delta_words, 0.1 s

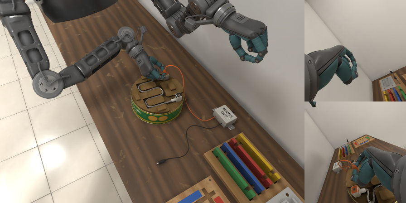R 73 681 671, 83 56 -1, -2 0 -100, 2, tips 18 34 106, 19 57 108, 7 45 62, -10 43 56. L 280 402 441, 45 76 -46, -46 64 62, 0, tips 16 -41 104, 21 -51 106, 7 -44 62, -10 -43 56. Base. Camera 826, 2 79 61, 100 -3 0

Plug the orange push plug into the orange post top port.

R down 1 away 2 close 2t501509496i502490494m500500500r500500500 L right 0 open 1t500502501i499497501m500500502r500501501 B500500500
